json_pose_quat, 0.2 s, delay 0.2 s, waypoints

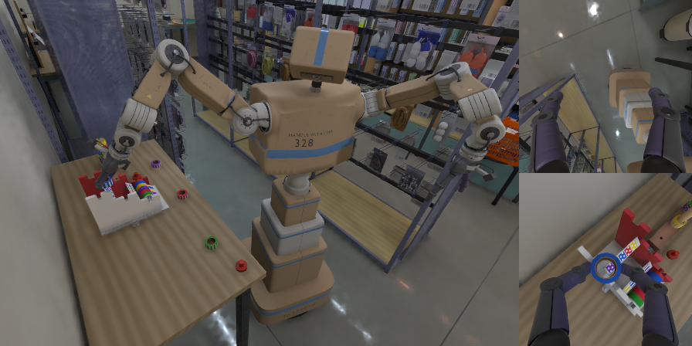R 28 -759 209, -27 -50 -82, -88 48 0, 38, tips 0 -27 146, 0 28 146. L 453 280 235, 0 0 -100, 0 -100 0, 126, tips 0 75 146, 0 -74 147. Base. Camera 830 -544 772, -74 31 -60, 35 93 5
{"right": {"position": [0.028, -0.759, 0.209], "rotation": [0.258, 0.485, -0.821, 0.154], "gripper": 0.038, "thumb": [0.000, -0.027, 0.146], "index": [0.000, 0.028, 0.146]}, "left": {"position": [0.453, 0.280, 0.235], "rotation": [0.001, -1.000, 0.000, 0.001], "gripper": 0.126, "thumb": [0.000, 0.075, 0.146], "index": [0.000, -0.074, 0.147]}, "base": [0.000, 0.000, 0.000]}

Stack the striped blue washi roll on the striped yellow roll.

{"right": {"position": [-0.073, -0.790, 0.210], "rotation": [0.265, 0.460, -0.835, 0.145], "gripper": 0.024, "thumb": [0.000, -0.016, 0.143], "index": [0.000, 0.012, 0.142]}, "left": {"rotation": [0.000, -1.000, 0.000, 0.000]}}
